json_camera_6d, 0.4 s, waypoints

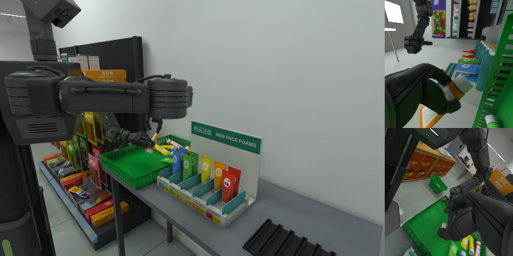R -162 5 873, -15 92 35, -86 -30 41, 32, tips 13 17 105, 20 62 106, 5 61 106, -9 34 55, -18 33 50. L -207 90 1048, 84 46 31, -48 35 80, 33, tips 13 -16 104, 20 -61 105, 5 -62 105, -8 -35 47, -18 -35 42. Base. Camera 535, 1 -96 -28
{"right": {"position": [-0.162, 0.005, 0.873], "rotation": [-0.485, 0.240, -0.841, -0.861, -0.297, 0.412], "gripper": 0.032, "thumb": [0.013, 0.017, 0.105], "index": [0.020, 0.062, 0.106], "middle": [0.005, 0.061, 0.106], "ring": [-0.009, 0.034, 0.055], "little": [-0.018, 0.033, 0.050]}, "left": {"position": [-0.207, 0.090, 1.048], "rotation": [-0.258, 0.819, -0.513, -0.484, 0.350, 0.802], "gripper": 0.033, "thumb": [0.013, -0.016, 0.104], "index": [0.020, -0.061, 0.105], "middle": [0.005, -0.062, 0.105], "ring": [-0.008, -0.035, 0.047], "little": [-0.018, -0.035, 0.042]}, "base": [0.000, 0.000, 0.000]}

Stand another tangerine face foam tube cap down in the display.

{"right": {"position": [-0.176, 0.001, 0.874], "rotation": [-0.374, 0.260, -0.890, -0.912, -0.276, 0.302], "gripper": 0.032, "thumb": [0.013, 0.017, 0.105], "index": [0.020, 0.062, 0.106], "middle": [0.005, 0.062, 0.106], "ring": [-0.009, 0.034, 0.055], "little": [-0.018, 0.033, 0.050]}, "left": {"position": [-0.207, 0.092, 1.007], "rotation": [-0.314, 0.915, -0.254, -0.219, 0.191, 0.957], "gripper": 0.019, "thumb": [0.014, -0.038, 0.099], "index": [0.019, -0.051, 0.103], "middle": [0.005, -0.051, 0.102], "ring": [-0.008, -0.035, 0.047], "little": [-0.018, -0.036, 0.042]}, "base": [0.000, 0.000, 0.000]}
